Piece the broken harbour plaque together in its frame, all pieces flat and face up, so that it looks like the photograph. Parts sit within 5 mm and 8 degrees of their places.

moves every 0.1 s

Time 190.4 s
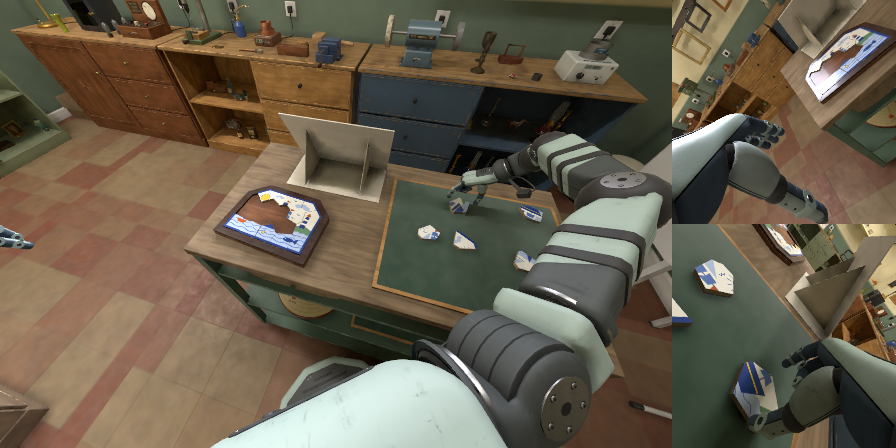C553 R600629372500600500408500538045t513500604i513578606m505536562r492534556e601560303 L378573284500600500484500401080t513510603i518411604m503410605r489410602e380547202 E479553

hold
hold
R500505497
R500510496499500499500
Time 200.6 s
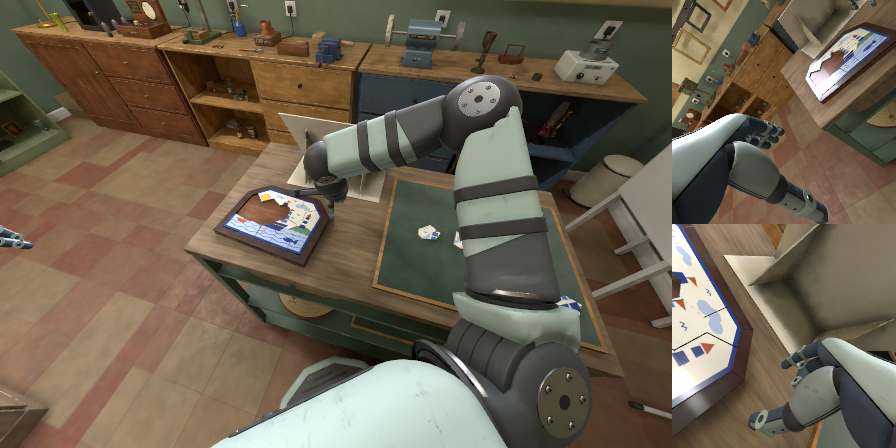C553 R502623358502600492520508598041t513503605i513576605m505537562r492534555e544536318 L378573284500600500484500401080t513510603i518411604m503410605r489410602e380546201 E479553

R567501509501517499500
R566501507501517499500e535494494
R567501505501518498500e532493491
R567501504502519498500e532497491
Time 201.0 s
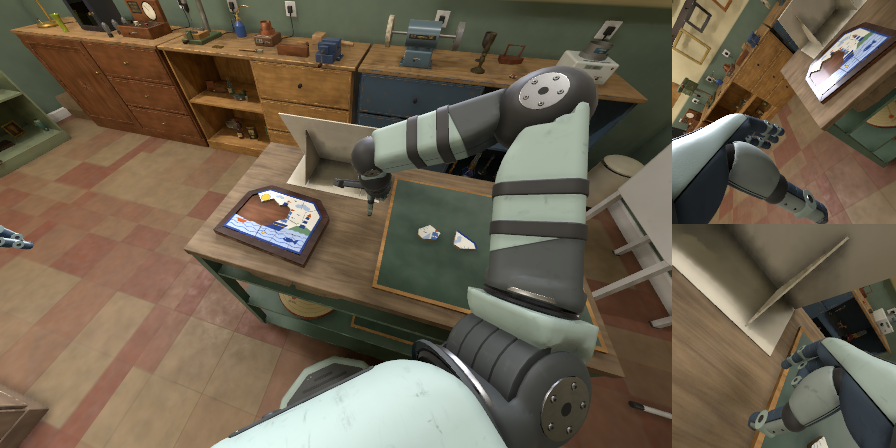C553 R528623361502600493543506590041t513503605i513576605m505537562r492534555e560533315 L378573284500600500484500401080t513510603i518411604m503410605r489410602e380547201 E479553

R565501501502521499500e528496490
R565501499501522499500e525495489
R564501496501523499500e521495488
R563501494501524499500e519496489
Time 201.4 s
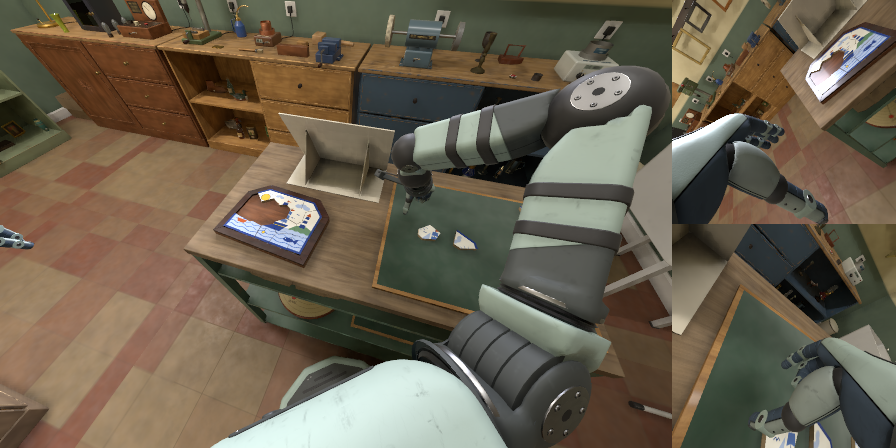C553 R560623360501600495573503568041t513503605i513576605m505537562r492534555e572532310 L378573284500600500484500401080t513510603i518411604m503410605r489410602e380547202 E479553

R561501491501525499500e515496490
R559501487502526499500e513498491
R557501483501528498500e509496491
R555501481501529499500e507497493
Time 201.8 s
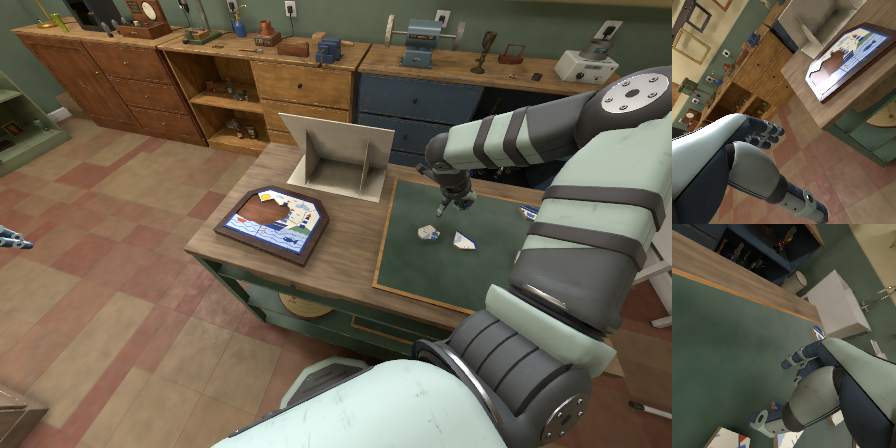C553 R586623354501600496594501533041t513503605i513576605m505537562r492534555e578530306 L378573284500600500484500401080t513510603i518411604m503410605r489410602e380547202 E479553

R552501478501530499500e505496494
R550502474501531499500e507499495
R546501471501531499500e508500495
R542501468501532499500e505499495
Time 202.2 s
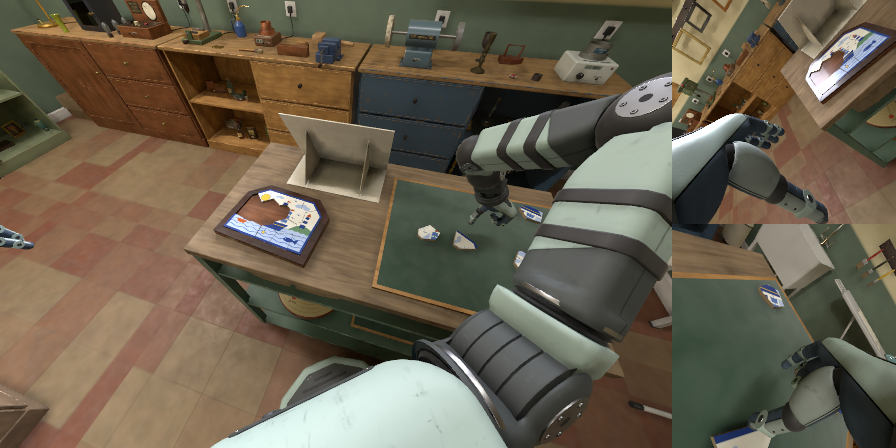C553 R607624343500600498599500486041t513503605i513576605m505537562r492534555e582530303 L378573284500600500484500401080t513510603i518411604m503410605r489410602e380547202 E479553

R538501465500532499500e506500495
R535501462500533500500e507500495
R532502460501533500500e510501493
R529502458500533500500e510501492
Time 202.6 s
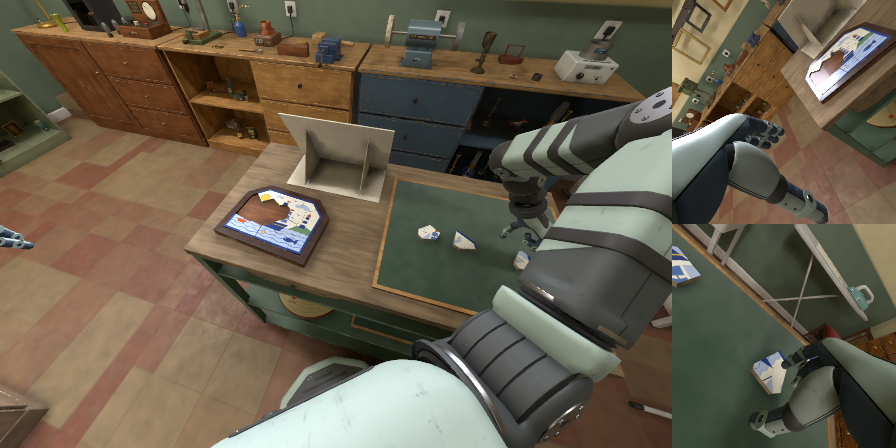C553 R622624326500600499580500440041t513503605i513576605m505537562r492534555e585529300 L378573284500600500484500401080t513510603i518411604m503410605r489410602e380546202 E479553

R525502456500533500500e508499492
R521501454500533500500e508498490
R519501453500533500500t500499500i500501500e508498490
R519502452500533500500e507498491
